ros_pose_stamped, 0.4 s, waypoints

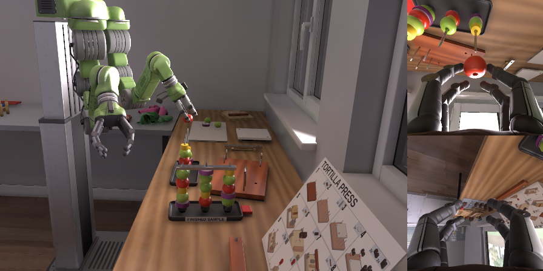R 273 -609 247, 26 -64 -72, 93 38 0, 44, tips 18 -30 147, 18 30 147, -18 30 146, -18 -30 147. L 466 -121 238, 53 7 -85, -13 99 0, 37, tips 19 26 146, 18 -27 146, -18 -18 144, -18 18 144. Base. Camera 537 -1549 585, -1 96 -29, 100 2 2
right_pose: {position: {x: 0.2734, y: -0.6093, z: 0.2470}, orientation: {x: 0.518, y: 0.770, z: -0.209, w: 0.308}}
right_gripper: {position: 0.0441}
right_thumb: {thumb_x: 0.0181, thumb_y: -0.0302, thumb_z: 0.1467}
right_index: {index_x: 0.0184, index_y: 0.0300, index_z: 0.1467}
right_middle: {middle_x: -0.0184, middle_y: 0.0296, middle_z: 0.1464}
right_ring: {ring_x: -0.0184, ring_y: -0.0301, ring_z: 0.1469}
left_pose: {position: {x: 0.4657, y: -0.1212, z: 0.2375}, orientation: {x: -0.061, y: 0.959, z: 0.017, w: 0.277}}
left_gripper: {position: 0.0372}
left_thumb: {thumb_x: 0.0185, thumb_y: 0.0262, thumb_z: 0.1465}
left_index: {index_x: 0.0184, index_y: -0.0270, index_z: 0.1464}
left_middle: {middle_x: -0.0184, middle_y: -0.0181, middle_z: 0.1441}
left_ring: {ring_x: -0.0184, ring_y: 0.0177, ring_z: 0.1441}
base: {forward: 0.0000, left: 0.0000, turn_left: 0.000}

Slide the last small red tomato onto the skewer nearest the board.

right_pose: {position: {x: 0.2736, y: -0.6095, z: 0.2468}, orientation: {x: 0.518, y: 0.770, z: -0.209, w: 0.309}}
right_gripper: {position: 0.0443}
right_thumb: {thumb_x: 0.0181, thumb_y: -0.0302, thumb_z: 0.1466}
right_index: {index_x: 0.0184, index_y: 0.0295, index_z: 0.1466}
right_middle: {middle_x: -0.0184, middle_y: 0.0296, middle_z: 0.1463}
right_ring: {ring_x: -0.0184, ring_y: -0.0301, ring_z: 0.1468}
left_pose: {position: {x: 0.4664, y: -0.1207, z: 0.1904}, orientation: {x: -0.061, y: 0.960, z: 0.018, w: 0.272}}
left_gripper: {position: 0.0226}
left_thumb: {thumb_x: 0.0185, thumb_y: 0.0192, thumb_z: 0.1447}
left_index: {index_x: 0.0184, index_y: -0.0179, index_z: 0.1441}
left_middle: {middle_x: -0.0184, middle_y: -0.0181, middle_z: 0.1439}
left_ring: {ring_x: -0.0184, ring_y: 0.0174, ring_z: 0.1440}
